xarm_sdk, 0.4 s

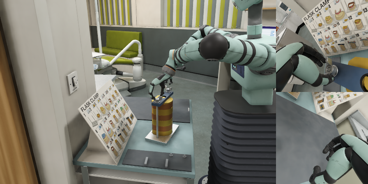R 440 -360 880, 0 0 -100, 77 64 0, 21, tips 13 16 91, 14 63 91, 6 36 63. L 508 169 1009, 0 0 -100, -86 -52 0, 30, tips 13 -18 105, 18 -60 105, 4 -61 105. Base. Camera 500 1138 1396, 10 -93 -35, -100 -9 -4
right.set_servo_cartesian([440.3, -360.1, 880.0, -179.9, 0.0, 129.9])
right.set_gripper_position(225)
right.move_thumb(13.1, 15.7, 90.8)
right.move_index(13.6, 63.0, 91.2)
right.move_middle(5.6, 36.3, 62.6)
left.set_servo_cartesian([507.8, 168.6, 1008.6, -180.0, 0.1, -58.8])
left.set_gripper_position(319)
left.move_thumb(12.9, -17.8, 104.5)
left.move_index(17.5, -60.3, 105.4)
left.move_middle(3.9, -60.9, 105.4)
base.move(0.0, 0.0, 0.0)

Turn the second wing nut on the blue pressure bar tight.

right.set_servo_cartesian([440.1, -360.1, 880.1, -179.9, 0.0, 129.9])
right.set_gripper_position(230)
right.move_thumb(13.3, 15.2, 90.0)
right.move_index(13.6, 62.8, 91.4)
right.move_middle(5.6, 36.3, 62.7)
left.set_servo_cartesian([509.0, 169.3, 1002.4, -180.0, -0.1, -78.1])
left.set_gripper_position(282)
left.move_thumb(13.0, -19.7, 104.5)
left.move_index(17.5, -59.0, 105.4)
left.move_middle(3.9, -58.9, 105.4)
